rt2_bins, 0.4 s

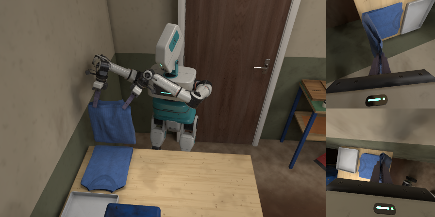R 459 -381 395, 34 -24 -91, -94 -20 -29, 7. L 422 -200 389, 35 -54 -76, 94 19 30, 6. Base. Camera 1553 394 1387, -74 -23 -63, -27 96 -3

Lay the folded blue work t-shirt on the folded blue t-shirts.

0 127 110 123 125 136 128 243 127 110 123 126 138 128 246 128 128 128
